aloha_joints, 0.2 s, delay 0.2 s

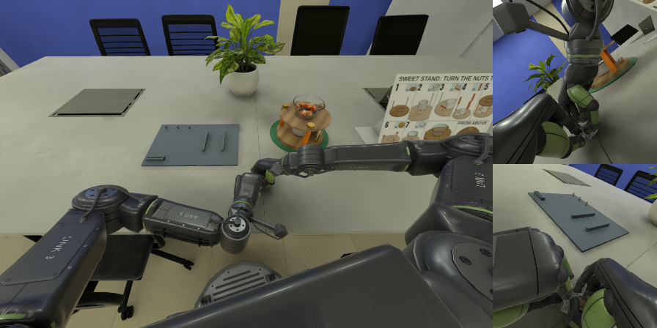R joints 76 66 -100 126 -128 37 -118, 396 -151 1, -13 32 -94, 94 33 -1, 0, tips 17 38 106, 19 57 107, 7 43 73, -10 40 65, -22 39 58. L joints 66 7 -109 118 -14 -87 96, 380 -135 25, 51 -28 -82, -72 38 -58, 0, tips 15 -38 125, 17 -51 126, 6 -45 63, -10 -42 56, -22 -42 51. Torso joints 293. Base. Head -16 50. Camera 95 -23 507, 61 -17 -77, -27 -96 0
[1.148, 0.124, -1.895, 2.062, -0.246, -1.517, 1.678, 0.00, 0.015, -0.038, 0.125, 0.017, -0.051, 0.126, 0.006, -0.045, 0.063, -0.010, -0.042, 0.056, -0.022, -0.042, 0.051, 1.325, 1.157, -1.748, 2.200, -2.242, 0.652, -2.062, 0.00, 0.017, 0.038, 0.106, 0.019, 0.057, 0.107, 0.007, 0.043, 0.073, -0.010, 0.040, 0.065, -0.022, 0.039, 0.058, 0.293, 0.000, 0.000, 0.000, -0.272, 0.879]

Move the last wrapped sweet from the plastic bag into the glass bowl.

[1.148, 0.124, -1.895, 2.062, -0.245, -1.517, 1.677, 0.00, 0.019, -0.072, 0.109, 0.023, -0.019, 0.108, 0.006, -0.045, 0.063, -0.011, -0.043, 0.056, -0.022, -0.042, 0.051, 1.337, 1.163, -1.754, 2.174, -2.200, 0.635, -2.107, 0.00, 0.017, 0.038, 0.106, 0.019, 0.057, 0.107, 0.007, 0.043, 0.073, -0.010, 0.040, 0.065, -0.021, 0.039, 0.059, 0.293, 0.000, 0.000, 0.000, -0.271, 0.879]
